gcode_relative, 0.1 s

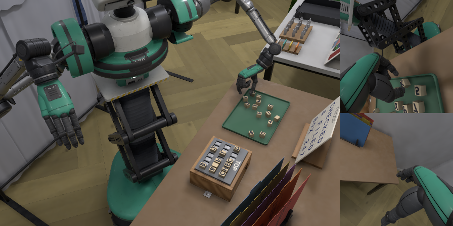R 352 -301 366, 1 0 -100, 100 0 1, 96, tips 15 -12 123, 21 106 124, 4 106 125, -13 107 122, -28 104 102. L 206 450 47, 31 -21 -93, 57 82 1, 17, tips 15 -25 124, 15 -69 125, 7 -44 75, -10 -40 66, -21 -39 60. Base. Camera 983 -316 954, -64 31 -70, 48 88 -5

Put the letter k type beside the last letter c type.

T2 G91 G1 X0.0 Y0.0 Z0.0 A0.0 B0.0 C0.0 S16.9
